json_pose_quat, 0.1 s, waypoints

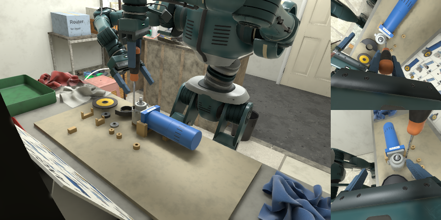R 347 -108 136, 0 77 -64, 100 1 0, 110. L 418 -60 245, 1 0 -100, 91 41 1, 29. Base. Camera 875 406 438, -71 -52 -47, -62 78 7
{"right": {"position": [0.347, -0.108, 0.136], "rotation": [0.300, -0.638, -0.643, -0.299], "gripper": 0.110}, "left": {"position": [0.418, -0.060, 0.245], "rotation": [0.003, 0.541, 0.841, 0.001], "gripper": 0.029}, "base": [0.000, 0.000, 0.000]}

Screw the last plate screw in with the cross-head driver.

{"right": {"rotation": [0.302, -0.635, -0.646, -0.298]}, "left": {"position": [0.420, -0.059, 0.251], "rotation": [-0.001, 0.541, 0.841, 0.002], "gripper": 0.000}}
